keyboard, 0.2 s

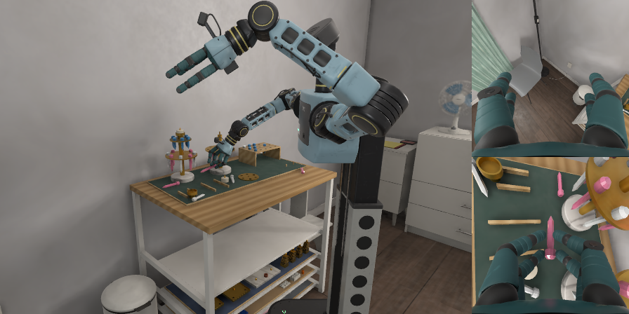R -117 495 1592, -61 79 -9, -53 -32 78, 9, tips 18 -13 129, 19 11 129, -19 16 131, -19 -16 131. L -122 39 774, -84 54 1, 1 0 100, 112, tips 19 66 131, 19 -66 131, -19 -66 131, -19 66 131. Base. Camera 606, 0 28 96, 100 0 0

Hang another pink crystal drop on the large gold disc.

R> d18 r27 w12 i13 q10 l3 x9 thumb 0 10 -4 index 0 -15 -7 middle 0 -15 -7 ring 0 15 -7
